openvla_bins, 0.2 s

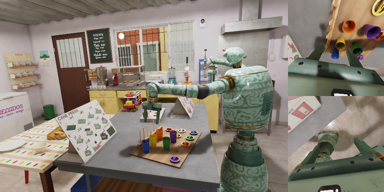R 699 -153 1804, 7 98 21, 62 -21 76, 110. L 46 158 1104, -6 99 10, 89 10 -45, 72. Base. Camera 1413, -7 -97 -21

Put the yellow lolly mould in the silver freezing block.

128 128 128 128 128 128 255 132 152 108 121 143 128 166 128 128 128
